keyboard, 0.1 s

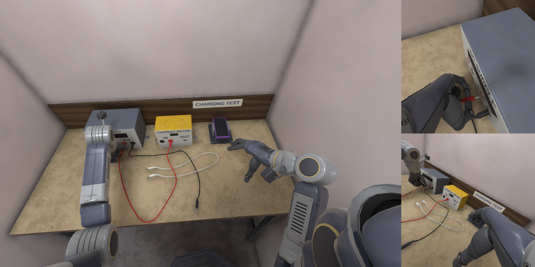R 129 513 306, -37 93 8, -37 -23 90, 96, tips 15 -12 123, 21 106 124, 4 106 125, -13 107 122, -28 104 102. L -339 637 440, 39 81 43, 88 -46 9, 0, tips 16 -35 106, 23 -54 107, 7 -46 62, -10 -43 55, -23 -42 50. Base. Camera 672, 0 76 65, 100 0 0

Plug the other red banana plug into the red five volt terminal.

L> w3
